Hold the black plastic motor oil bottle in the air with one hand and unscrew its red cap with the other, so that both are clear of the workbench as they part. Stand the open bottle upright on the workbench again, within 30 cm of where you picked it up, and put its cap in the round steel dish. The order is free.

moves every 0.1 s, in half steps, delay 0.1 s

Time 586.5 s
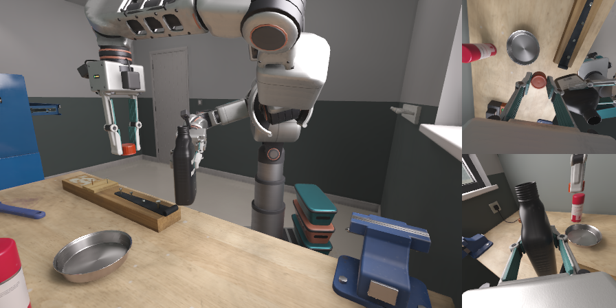C514 R466545406502526404400500498053e460532554 L435533379501600500547499588037e513469353

L437640445e450556494
L442640447
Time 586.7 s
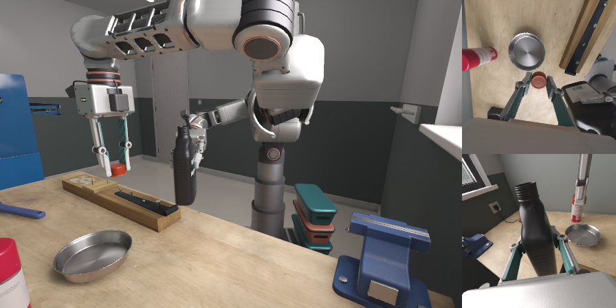C514 R466545406502526404400500498053e460532554 L429544375501600500547499588037e509473353

L450640454
L458640464
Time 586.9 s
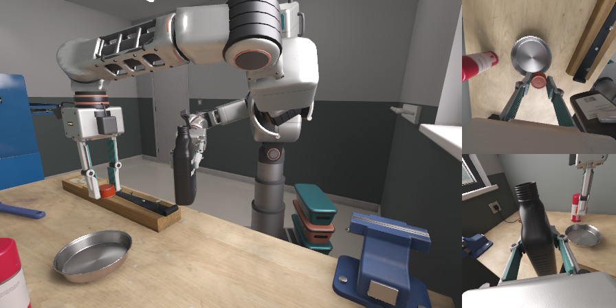C514 R466545406502526404400500498053e460532554 L424556370501600500547499588037e504477353

L473636477
L485630487
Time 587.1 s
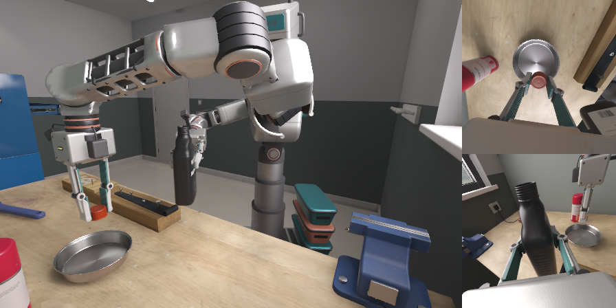C514 R466545406502526404400500498053e460532554 L421567367501600500547499588037e500480354

L494610494
L498588500
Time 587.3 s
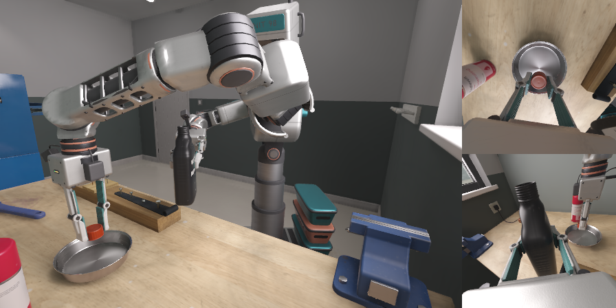C514 R466545406502526404400500498053e460532554 L420575366501600500547500588037e498482354

L500558502
L500538502500500502512e488508505
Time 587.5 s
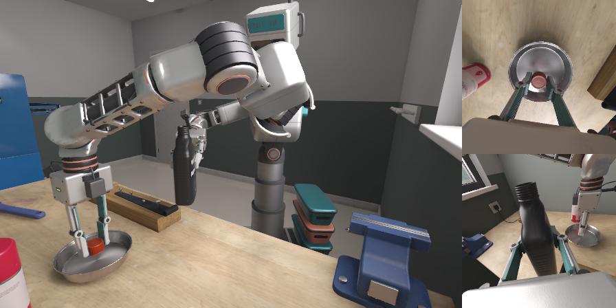C514 R466545406502526404400500498053e460532554 L420584366501600500547500588037e496485354

L500520502e492500504
Le494496504
